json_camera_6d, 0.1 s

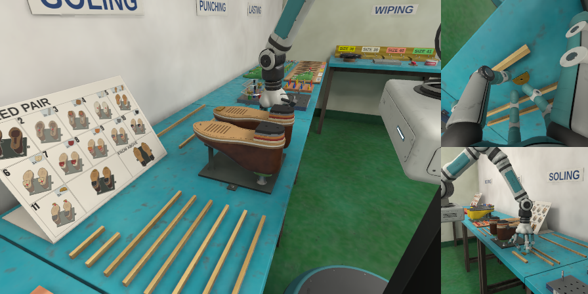R 210 -82 925, 14 86 49, -90 -9 42, 29, tips 0 -23 145, 112 -36 130, 13 18 146, -13 18 146, -110 -36 132. Base. Camera 1209, -1 -88 -48
{"arm": {"position": [0.210, -0.082, 0.925], "rotation": [-0.403, 0.508, -0.762, -0.904, -0.089, 0.418], "gripper": 0.029, "thumb": [0.000, -0.023, 0.145], "index": [0.112, -0.036, 0.130], "middle": [0.013, 0.018, 0.146], "ring": [-0.013, 0.018, 0.146], "little": [-0.110, -0.036, 0.132]}, "base": [0.000, 0.000, 0.000]}

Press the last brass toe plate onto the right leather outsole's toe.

{"arm": {"position": [0.200, -0.069, 0.930], "rotation": [-0.409, 0.457, -0.790, -0.912, -0.167, 0.375], "gripper": 0.025, "thumb": [0.000, -0.019, 0.144], "index": [0.109, -0.035, 0.132], "middle": [0.012, 0.016, 0.144], "ring": [-0.011, 0.015, 0.144], "little": [-0.110, -0.036, 0.132]}, "base": [0.000, 0.000, 0.000]}
